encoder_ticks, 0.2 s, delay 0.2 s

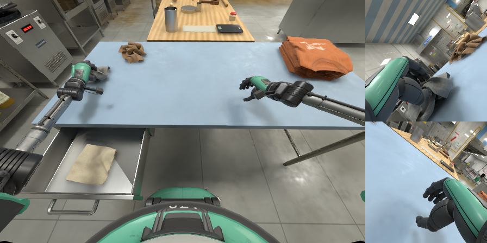R joints 59 75 -70 108 33 -26 56, 576 -296 853, 33 13 -93, 93 13 35, 45, tips 15 17 124, 21 77 125, 4 77 126, -13 77 122, -28 79 109. L joints 42 42 -25 55 35 6 3, 732 483 857, 75 18 -63, -65 7 -76, 11, tips 16 -39 120, 21 -62 124, 4 -68 124, -12 -67 122, -27 -69 109. Torso joints 227. Base. Head 0 48. Camera 139 0 1265, 55 0 -83, 0 -100 0
2723,2905,1246,3276,2426,1754,2682,45,15,17,124,21,77,125,4,77,126,-13,77,122,-28,79,109,2526,2522,1761,2669,2449,2112,2081,11,16,-39,120,21,-62,124,4,-68,124,-12,-67,122,-27,-69,109,227,0,0,2048,2048,2594

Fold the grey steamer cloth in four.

2723,2905,1246,3276,2426,1754,2682,46,15,17,124,21,76,125,4,77,126,-13,76,122,-27,79,109,2516,2522,1767,2672,2449,2117,2079,0,16,-46,120,21,-56,123,4,-62,124,-12,-60,122,-27,-62,109,227,0,0,2048,2047,2594
